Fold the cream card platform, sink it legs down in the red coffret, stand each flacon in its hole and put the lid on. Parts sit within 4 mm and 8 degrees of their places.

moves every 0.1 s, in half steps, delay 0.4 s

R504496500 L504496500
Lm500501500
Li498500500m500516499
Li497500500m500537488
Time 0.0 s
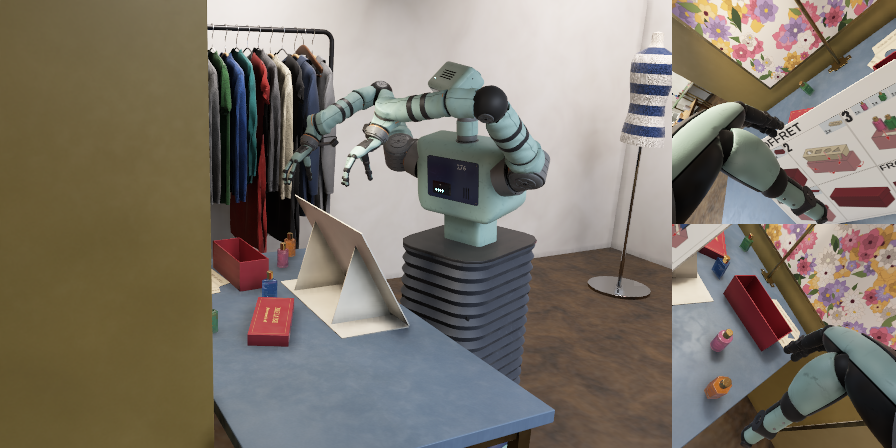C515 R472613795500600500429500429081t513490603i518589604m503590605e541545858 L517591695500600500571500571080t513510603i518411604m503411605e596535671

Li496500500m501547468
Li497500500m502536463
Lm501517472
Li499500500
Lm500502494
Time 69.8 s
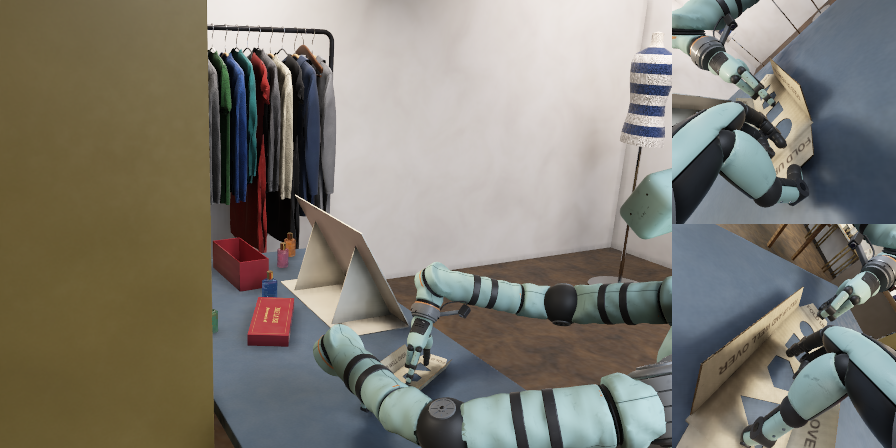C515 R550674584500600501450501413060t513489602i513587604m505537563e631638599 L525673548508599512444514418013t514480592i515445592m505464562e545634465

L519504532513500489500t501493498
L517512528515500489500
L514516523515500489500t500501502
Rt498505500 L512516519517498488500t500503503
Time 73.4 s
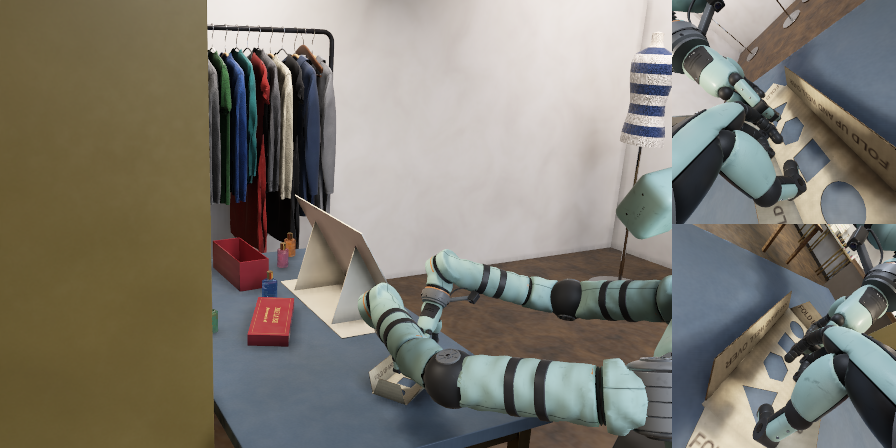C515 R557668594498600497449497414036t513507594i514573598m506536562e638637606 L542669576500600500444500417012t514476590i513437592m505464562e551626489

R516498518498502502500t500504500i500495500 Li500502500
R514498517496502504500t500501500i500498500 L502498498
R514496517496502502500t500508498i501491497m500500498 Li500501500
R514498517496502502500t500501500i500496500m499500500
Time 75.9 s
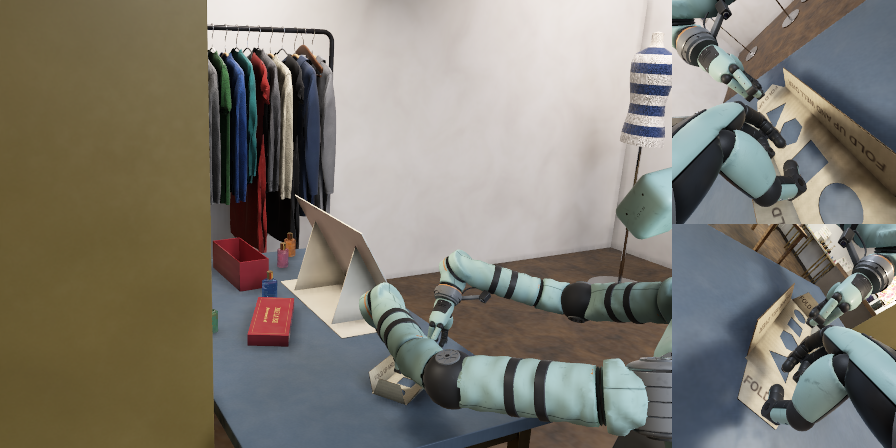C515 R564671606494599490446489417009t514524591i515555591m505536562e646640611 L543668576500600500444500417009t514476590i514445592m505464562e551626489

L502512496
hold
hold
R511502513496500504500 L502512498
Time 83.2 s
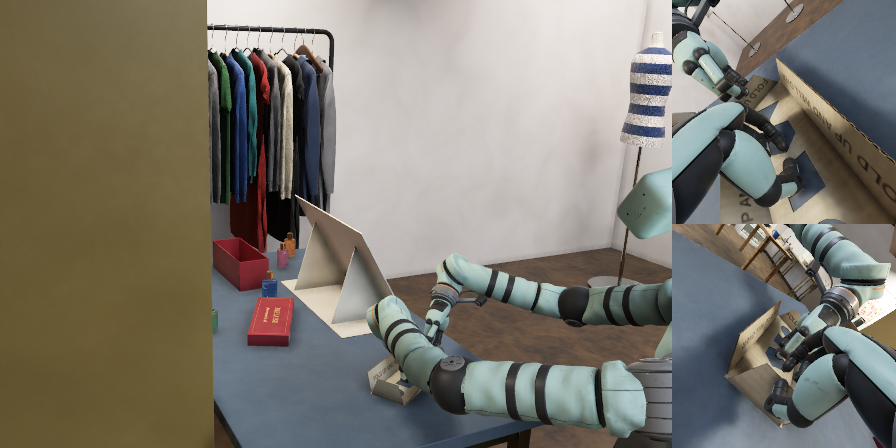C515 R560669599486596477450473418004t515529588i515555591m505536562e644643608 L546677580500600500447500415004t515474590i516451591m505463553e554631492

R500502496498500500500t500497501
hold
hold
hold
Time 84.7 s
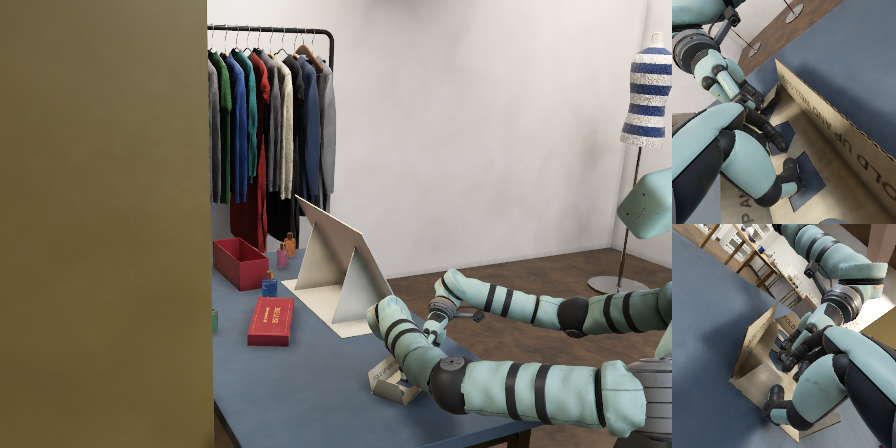C515 R558674596480593468451462421009t514524590i515555591m505536562e643647605 L546677580500600500447500415005t515474590i516451591m505462552e554631492

R516456520521502488500 L500486498
R530450541515500491500 L500460496
R539442558509500495500 L502432498
R540438566 L504416496
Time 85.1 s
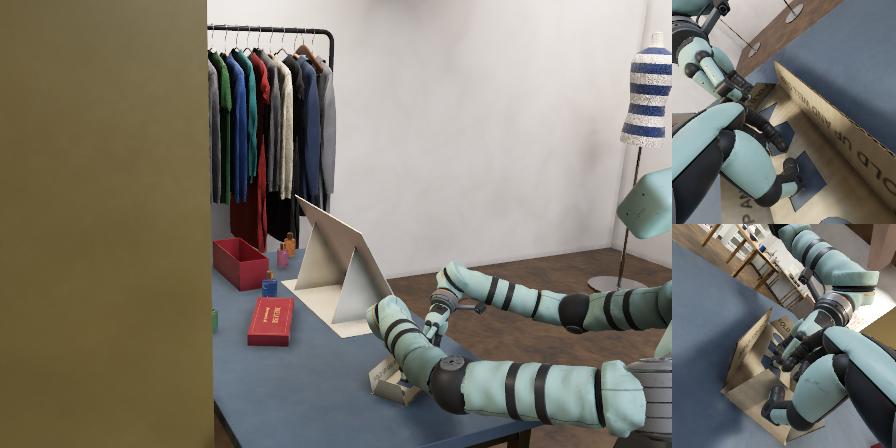C515 R559668597482594471451466420009t514524590i515555591m505536562e644644607 L546677580500600500447500415005t515474590i515451591m505462552e554631492

R529446555500510498500 L502414496500496498500
R507460533498524496500 L499422494501488494500
R487470513499532494500 L495438493503480488500
R476472500501536494500 L493452491504474484500
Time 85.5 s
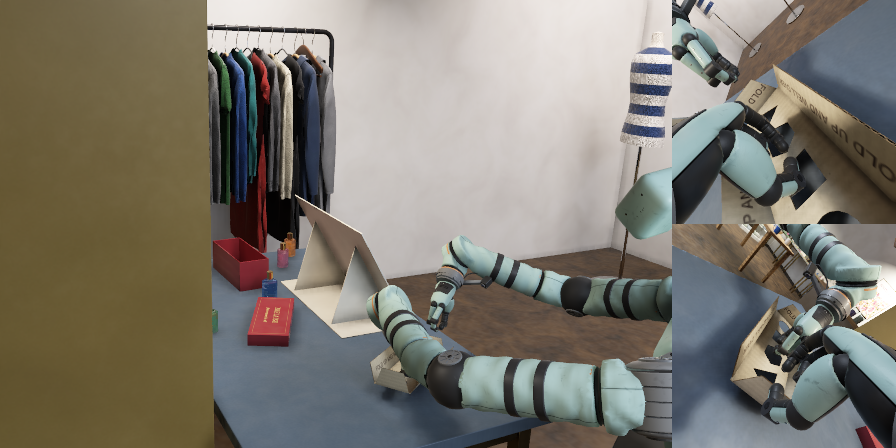C515 R564658606488598483448479417008t515524590i515555591m505536563e647636613 L546669580500600500447500415004t516473590i515451592m505462552e553627491

R472472497500538498500 L491460489504470482500
R470472497498536502500 L493464489504468482500
R470470499496536504500 L495466489504468482500
R468470499495536506500 L495466489504470480500e488488475
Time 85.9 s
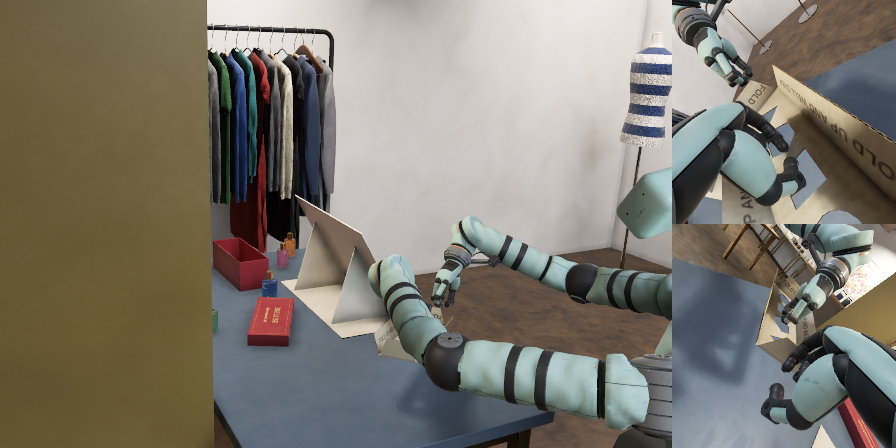C515 R566649615488598484435480427008t515524590i515555591m505536563e649630616 L546653579504600501454503411004t516473590i515451592m505462552e550619489

R468468497495536510500 L495466489504472478500
R468464495495534514500 L495466487504470478500
R470460495492532517500 L497464486506470476500
R473458493492530519500 L497464486506472476500
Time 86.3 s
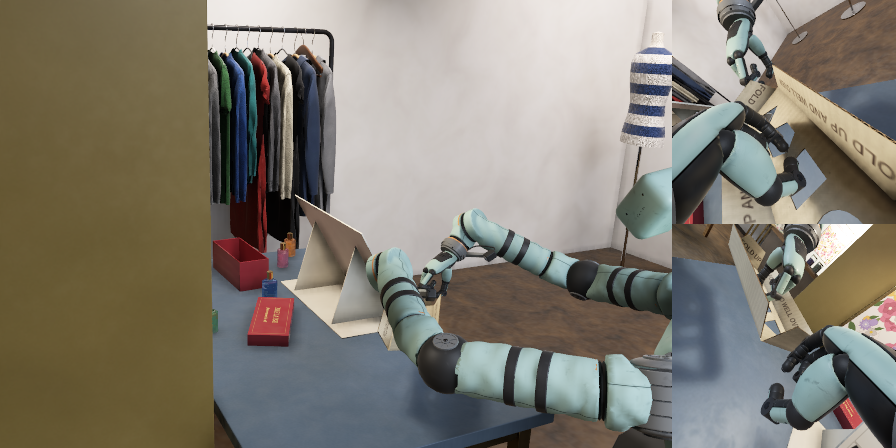C515 R559643616485598486417480448008t515525590i515555591m505536563e650628616 L544645578517598507478510403004t516473590i515451592m505462552e547617483

R473456491490528521500 L497464486506474476500
R473452489488524525500 L499466486506474475500
R477450486485520527500 L499468486505476472500
R482448480485518529500 L500466484505476472500
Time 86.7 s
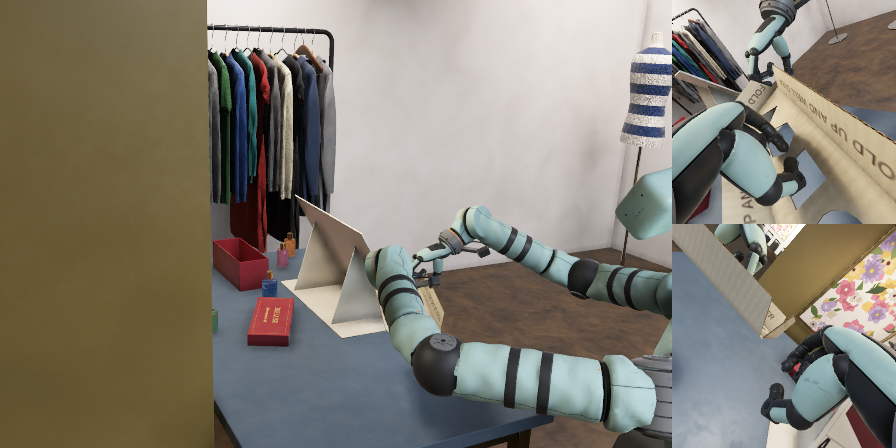C515 R551635615473595486409470473008t515525590i515555591m505536563e650628617 L543638576531594515503515401004t516473590i515451592m505462552e544614476

R484446474485514531500 L500466482507476473500i501505497
R489444469483508531500 L502466482507476473500
R495446465481502530500 L502466482507478473500
R502446462479496530500 L502466482507480473500
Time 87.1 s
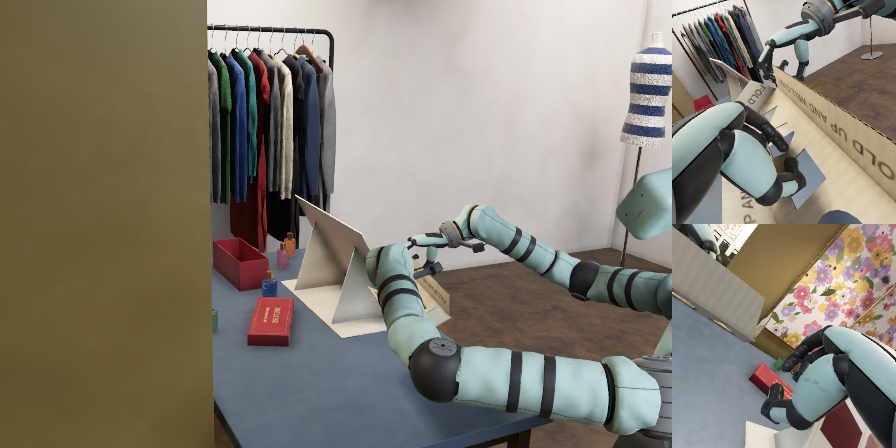C515 R544625613454587485412452494008t515525590i515555591m505536563e650630617 L543630574544586527526516405004t516473590i515451592m505462552e543613469

R508450457479492530500 L504468480505480470500
R515452451479488530500 L504468480505480468500
R519454448479484526500 L504468480507480469500
R525458448480480522500 L504468478507482471500
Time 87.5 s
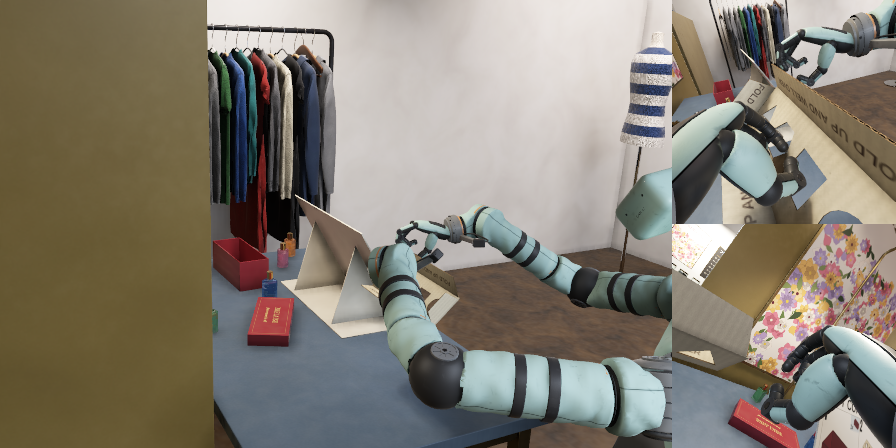C515 R541613607434572478425434507008t515525590i515555591m505536563e650634615 L543623570555574540546513412004t516473590i515451592m505462552e542611461

R531464447478476520500 L504470478507484469500
R535466447478474518500 L504470478507484469500e503488470
R537470447480472516500 L506470476507484469500
R543474448481470512500 L506470476507484469500
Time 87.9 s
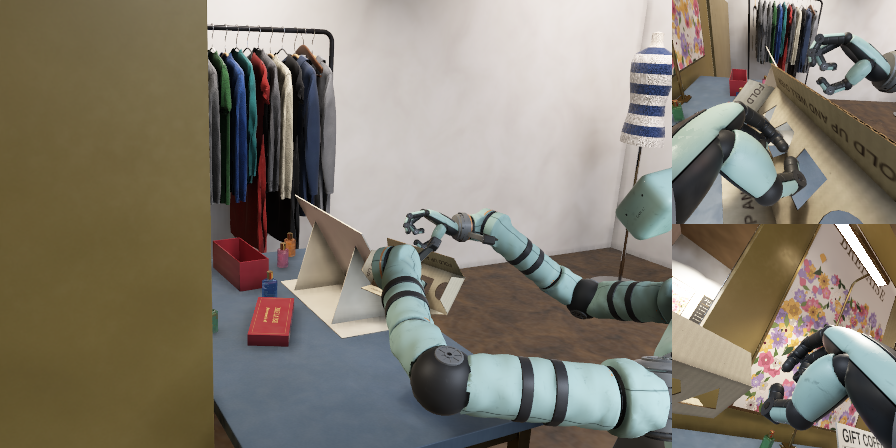C515 R543601596423552462440421513008t515525590i515555591m505536563e650640613 L544615567563557552562504421004t516473590i515451592m505462552e541609454

R545480448481470508500 L506472476507484467500
R547480452483470508500 L506474476507486467500
R542484460487472507500 L506474475507488467500
R531488471489478505500 L506474475507488467500
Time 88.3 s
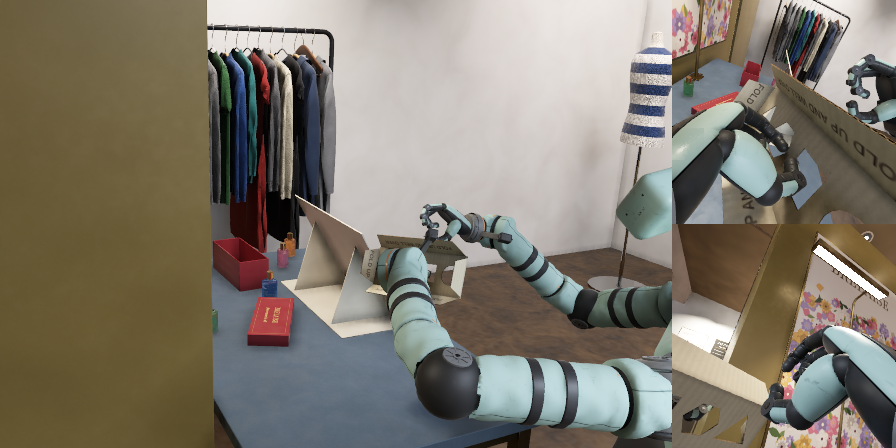C515 R550594584427533441449416516008t515525590i515555591m505536563e650645611 L544609562567538563571491430004t516473590i515451592m505462552e542605446

R520492480494486503500 L506476475507488467500t499495498i501506497
R509496491498494502500 L506476475507488467500
L506476475507490467500
L508478475507492469500i501505497
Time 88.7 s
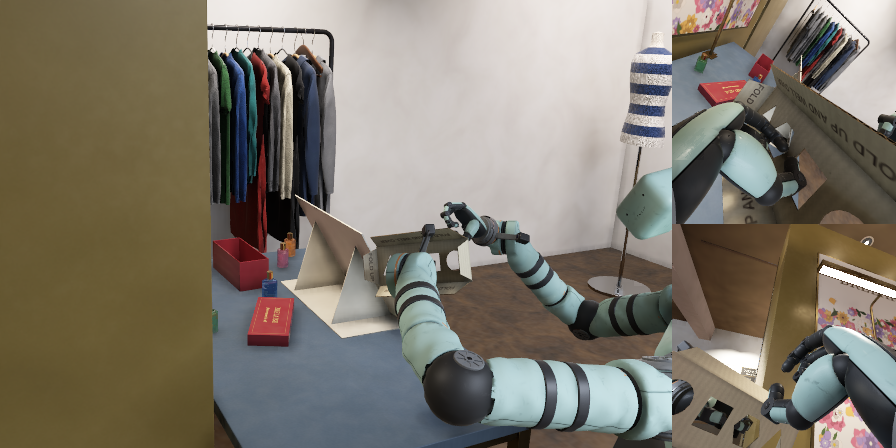C515 R560590574440521423450415516008t515525590i515555591m505536563e650650608 L545602557567517573574476438004t516473590i515451592m505462552e544603438

L508482479507492473500t500497499i500503498m500501501
L506486484506494478500t500498499i500502498m500501502
L505490490503496488500
Li500502499m500500502
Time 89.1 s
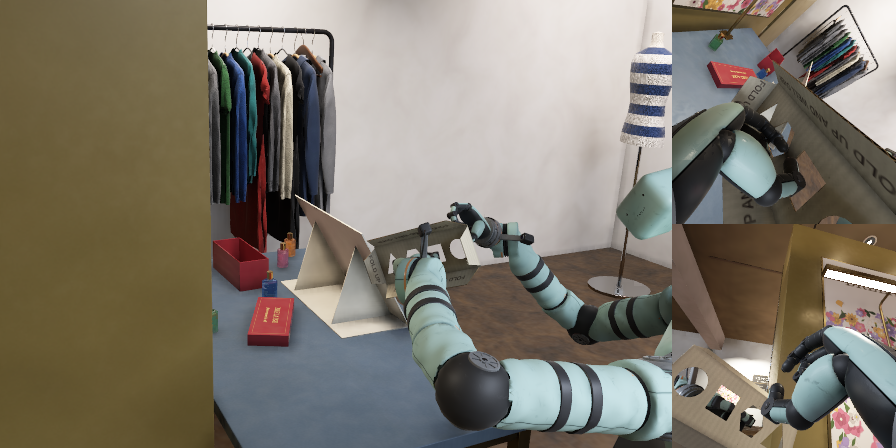C515 R562589571444518419450415515008t515525590i515555591m505536563e650652606 L546597552561496579571460443004t515473590i515451592m505462552e546599431

Lt501497499m500500502
hold
R504496498
hold
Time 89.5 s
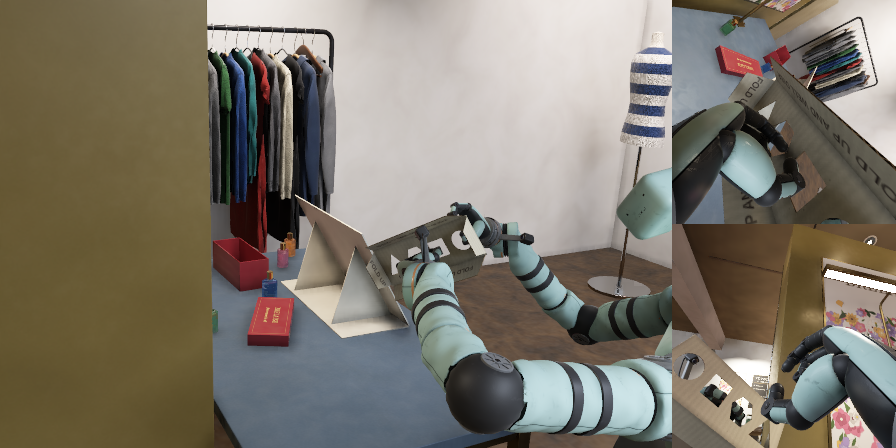C515 R562589571445518419450415515008t515525590i515555591m505536563e650652606 L546594548555483581567451444004t515474591i515451591m505463554e548597427

hold
L506496503
hold
hold
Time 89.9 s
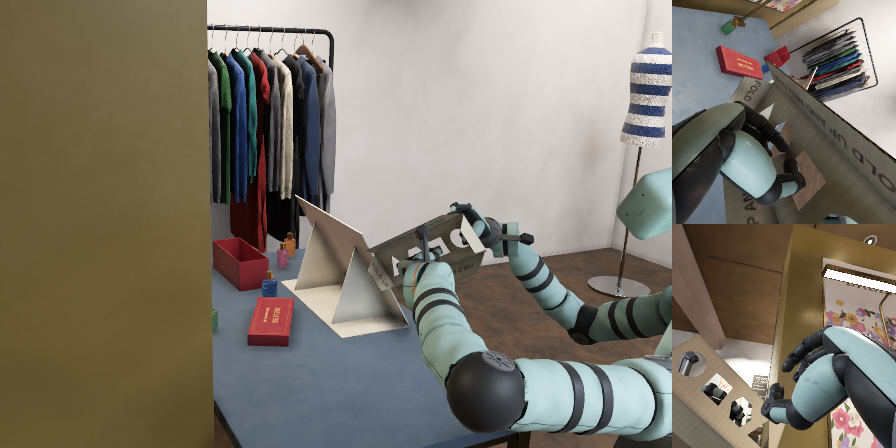C515 R562589571445518419450415515008t515525590i515555591m505536563e650652606 L546594548555483582567451444004t515473590i515451591m505463556e548597426

hold
Rt500499502i499502502
Rt500489509i499515506m499503510
Rt499469512i500535506m498523529
Rt499452502i502547498m498556533
Rt497457492i504540492m499568518
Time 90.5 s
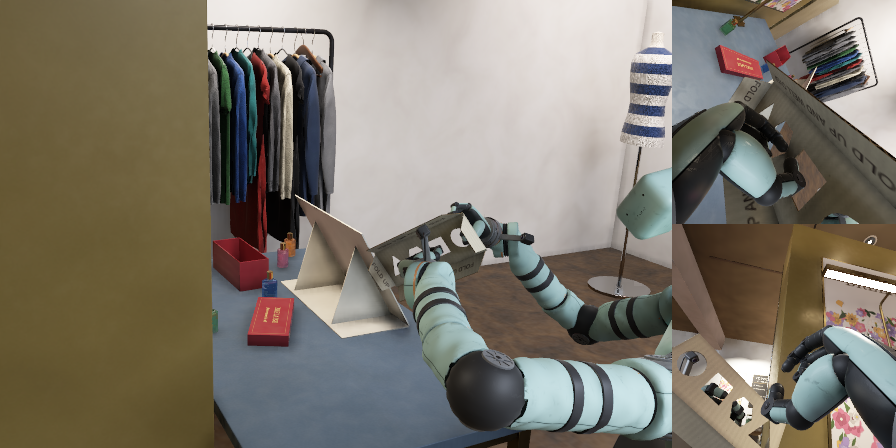C515 R563589571444518419450415515008t515525590i515555591m505536563e650652606 L546594548555483581567451444004t515473590i515451591m505463556e548597427

Rt498472486m500551501
Rt499487490m500525494
Rm500510495
hold
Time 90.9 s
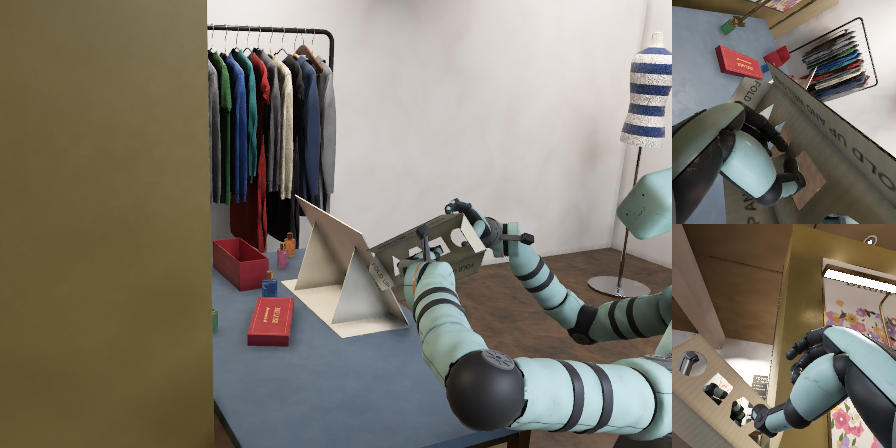C515 R563589571445518419450415515062t514497603i514587599m504556591e650652606 L546594548555483581567451444004t515473590i515451591m505463556e548597427

R495498489500500498500t500501501i500499501m500501499
R482500474500498496500
R468504455501496494500t500503503i500498502m500499502
R454506437503496490500t500504503i500496503m500498502
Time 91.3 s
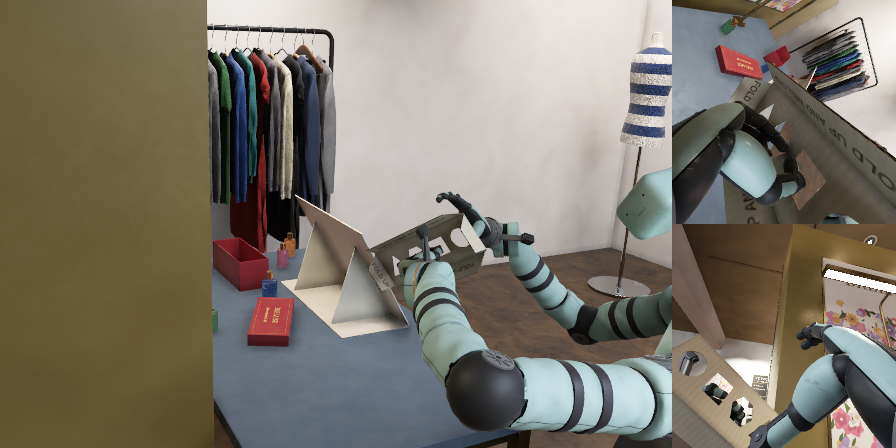C515 R563589571445518419450415515081t513469590i517610590m503608593e650652606 L546594548555483581567451444004t515473590i515451591m505463556e548597427

R452506435503496490500t500502501
R459506442501498492500t500503502
R471506451501498494500t500508505i500493504m500496502
R478506460t500502501i501499501m500497502
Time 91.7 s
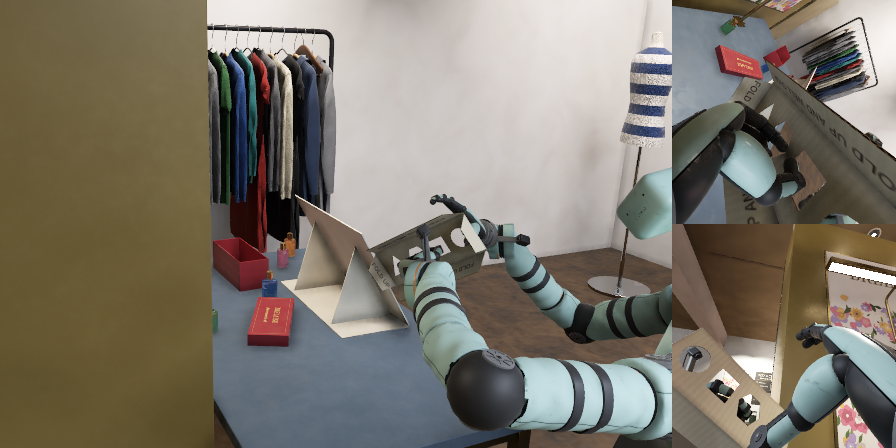C515 R558590566447519418448416514081t513470591i517609591m503609592e646651605 L546594549555483582567451444004t515473590i515451591m505463556e548597427

R481506466t500504502i500495502m500497501
R483506468t500497498i500502499m500500501
R490502475t500501501i500498502m500499501
R499500490t500508504i500494503m500497501
